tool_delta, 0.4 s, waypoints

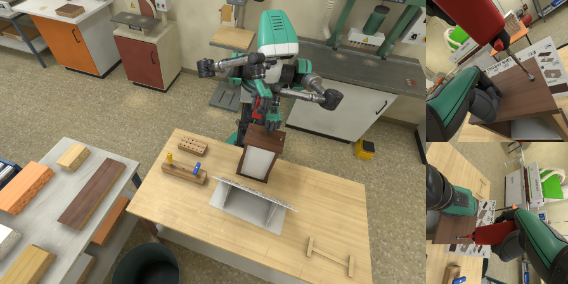R 227 702 726, -30 91 -28, 69 1 -72, 29, tips 11 29 123, 25 79 125, 4 66 124, -12 62 121, -27 65 109. L 305 858 718, -4 94 -33, 6 33 94, 0, tips 21 -44 80, 17 -50 125, 6 -43 74, -10 -40 66, -22 -39 60. Base. Camera 1209, 2 80 60, 100 -3 0

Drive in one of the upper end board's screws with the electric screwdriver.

R499502511503501502485t517544475i495456485m501492497r500500500l500500500 L499502522496498500500t500500501i500493501m500500500r500500500l500501500 B500500500
